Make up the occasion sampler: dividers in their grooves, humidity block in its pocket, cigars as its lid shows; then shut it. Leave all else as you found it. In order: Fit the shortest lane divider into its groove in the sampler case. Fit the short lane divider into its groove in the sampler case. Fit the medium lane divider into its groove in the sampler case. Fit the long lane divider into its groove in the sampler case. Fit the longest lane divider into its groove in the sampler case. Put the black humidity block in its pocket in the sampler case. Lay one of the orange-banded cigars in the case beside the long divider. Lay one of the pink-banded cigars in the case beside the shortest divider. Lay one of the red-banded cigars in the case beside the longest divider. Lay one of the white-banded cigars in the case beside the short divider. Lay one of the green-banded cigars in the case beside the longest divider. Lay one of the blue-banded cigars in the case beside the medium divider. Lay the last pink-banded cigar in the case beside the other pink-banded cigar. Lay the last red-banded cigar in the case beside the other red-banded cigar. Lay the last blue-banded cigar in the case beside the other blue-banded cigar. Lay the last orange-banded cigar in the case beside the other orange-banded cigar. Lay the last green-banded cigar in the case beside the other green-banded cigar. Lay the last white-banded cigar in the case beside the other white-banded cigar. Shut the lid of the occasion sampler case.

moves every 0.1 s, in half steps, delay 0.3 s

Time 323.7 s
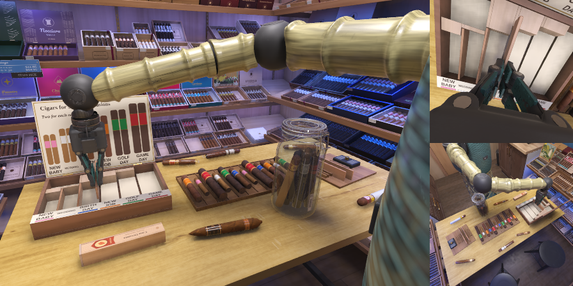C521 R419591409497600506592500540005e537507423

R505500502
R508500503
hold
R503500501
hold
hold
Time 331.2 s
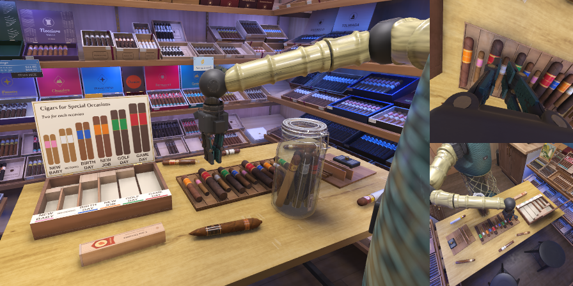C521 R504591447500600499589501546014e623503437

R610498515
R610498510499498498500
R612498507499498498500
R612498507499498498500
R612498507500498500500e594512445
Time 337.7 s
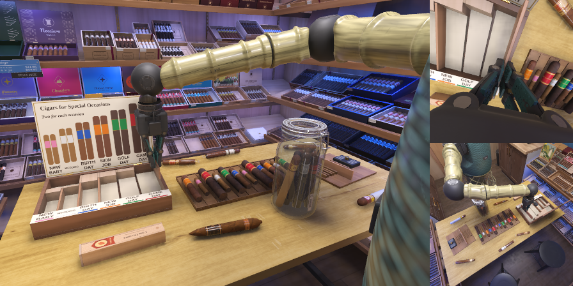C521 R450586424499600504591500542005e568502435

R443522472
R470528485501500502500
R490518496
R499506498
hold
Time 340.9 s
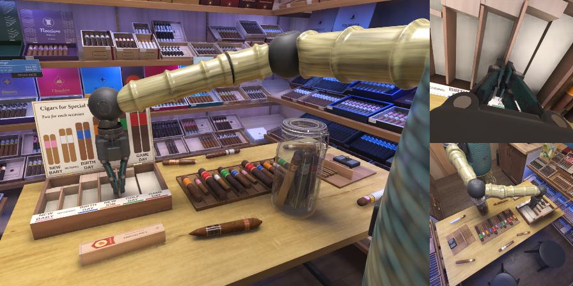C521 R431600414500600499592500540005e547512428

hold
R502502499
R502502499
R502504499501500502500
R499506498503500501500
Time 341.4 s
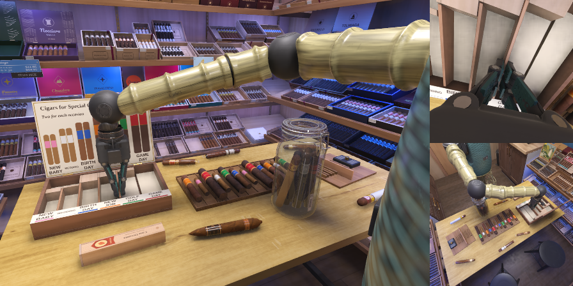C521 R431602414500600499592500540005e547513428

R499508498
R497508499
hold
R500502500
hold
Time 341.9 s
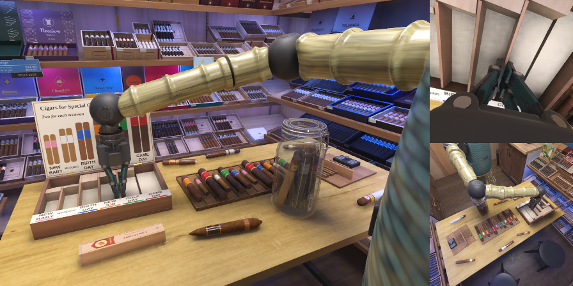C521 R431603414500600500592500540005e547513428

hold
R500500500500500500500
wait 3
R499500498500500500510
R499500498500500500508
hold
hold
R500496500
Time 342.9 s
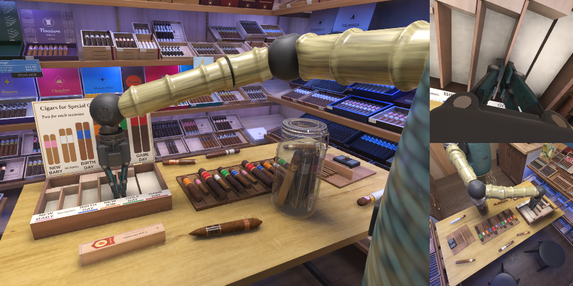C521 R431603414500600499592500540016e547514428

R500480500
R503462501
R519444509
R541440520
R568460532500498500500
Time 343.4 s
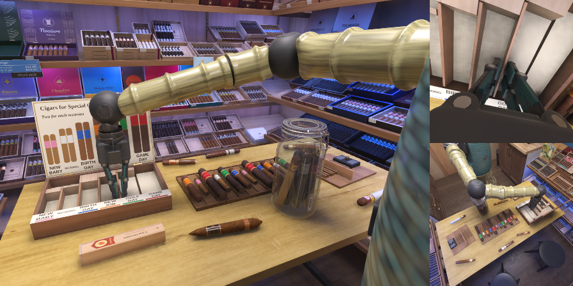C521 R432600414500600499592500540014e548511429

R589486541
R600498547500498500500e596496527
R600498547e603498524
R599498545499498498500e601496518
R597496546499496498500e597490514
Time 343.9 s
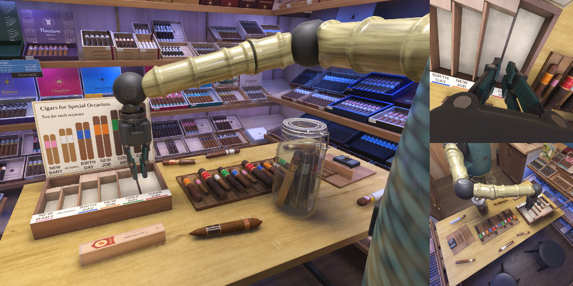C521 R450591423499600500591501541014e567505435

R599502545e595502510
R598496548
R601500544499498498500
R598498543500496500500
R598498543
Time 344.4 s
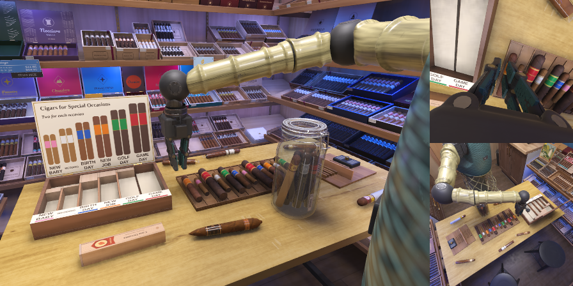C521 R477591436499600500590501543014e594504439

R601498540499498498500e598502489
R602498537499498498500e596506486
R603498533499498498500e594502482
R603496528e593500478
R606498525502498499500e593504474
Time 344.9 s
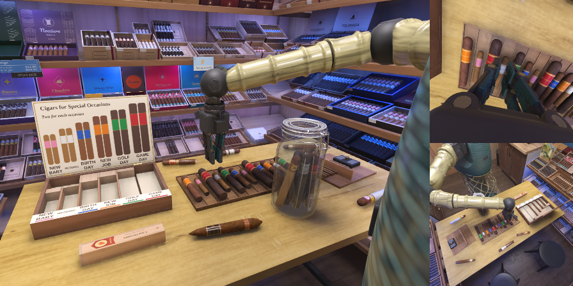C521 R504591448499600500589501545014e621504437

R606500521502496499500
R607498518
R607498512499498498500
R608498509499498498500
R607498507499496498500
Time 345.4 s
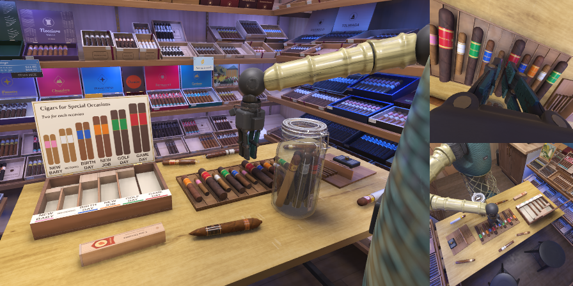C521 R530590455499600500588501547014e643504432

R609498506
R608498505500498500500
R608498505500498500500
R608498505
R608498505499498498500
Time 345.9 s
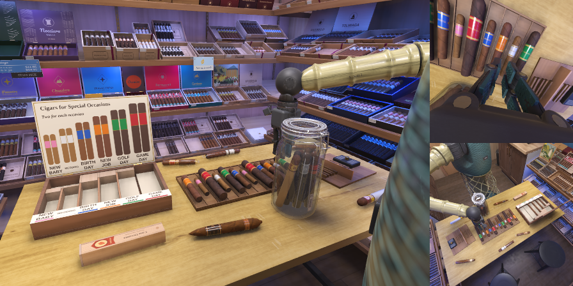C521 R562590458499600500587500549014e673506416

R608498505
R608498505499498498500
R604502504499496498500
R593510504
R564524503
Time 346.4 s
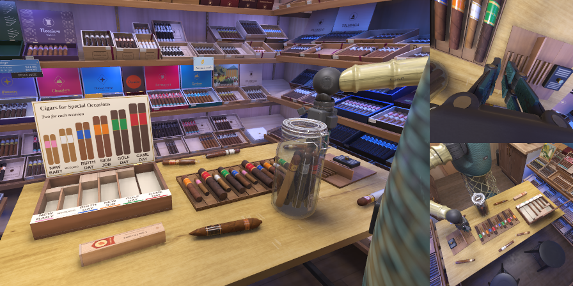C521 R589590460499600500586501551014e690509402

R533532501
R511522500
hold
hold
hold
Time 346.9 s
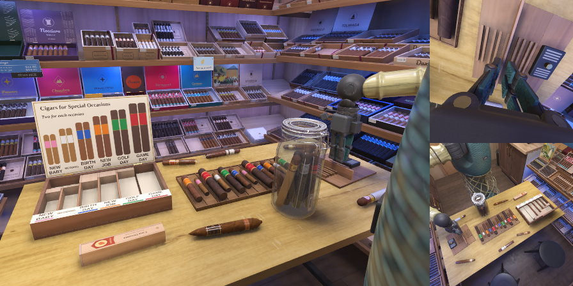C521 R607595461500600499585501552014e701512389

hold
hold
R494498496
R493496494
hold
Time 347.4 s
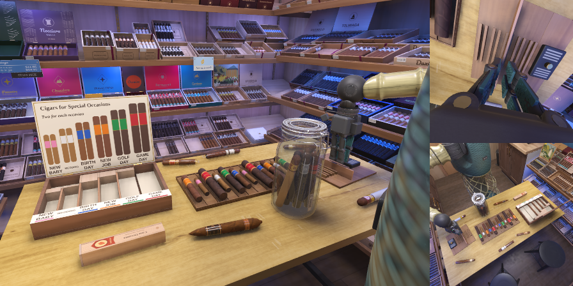C521 R607595461500600500585500552014e701512389

hold
hold
hold
R501518502
R503536503
